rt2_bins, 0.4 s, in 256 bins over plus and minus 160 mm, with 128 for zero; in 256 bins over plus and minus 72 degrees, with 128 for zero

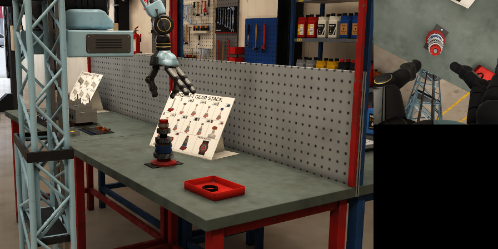R 453 321 307, 1 0 -100, 59 -81 0, 61, tips 0 -43 176, 30 123 159, 0 41 178, -30 123 159. Camera -356 -1657 544, 41 89 -17, 91 -42 1

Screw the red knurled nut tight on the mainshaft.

0 128 128 129 128 128 128 104 128 121 128 128 129 127 128 136 128 128 128 128
